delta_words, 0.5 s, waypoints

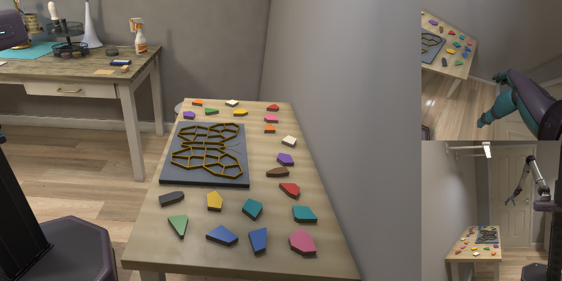R -309 170 288, 0 100 0, 93 0 -38, 96, tips 15 -12 123, 21 106 124, 4 106 125, -13 107 122, -28 104 102. Base. Camera 444, 1 54 84, 100 -2 0

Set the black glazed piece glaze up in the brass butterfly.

R right 2 down 1 away 1 tipaway 0 B576567501
